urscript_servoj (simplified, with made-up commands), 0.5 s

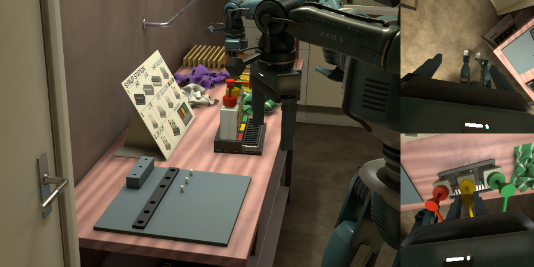R joints 71 117 -87 73 -78 80 -16, 133 -736 238, -1 0 -100, -47 -88 1, 28. L joints 126 43 -104 98 117 -98 53, 436 202 438, 0 0 -100, 0 -100 0, 110. Torso joints 462. Base. Camera 909 1178 884, -30 -87 -39, -95 33 0
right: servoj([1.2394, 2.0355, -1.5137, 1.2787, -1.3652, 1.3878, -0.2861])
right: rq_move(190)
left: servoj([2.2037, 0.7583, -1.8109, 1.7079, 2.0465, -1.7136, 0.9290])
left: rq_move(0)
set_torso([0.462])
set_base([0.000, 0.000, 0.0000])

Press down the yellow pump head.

right: servoj([1.2355, 2.0411, -1.4987, 1.2812, -1.3644, 1.3962, -0.2870])
right: rq_move(212)
set_base([0.000, 0.000, 0.0002])
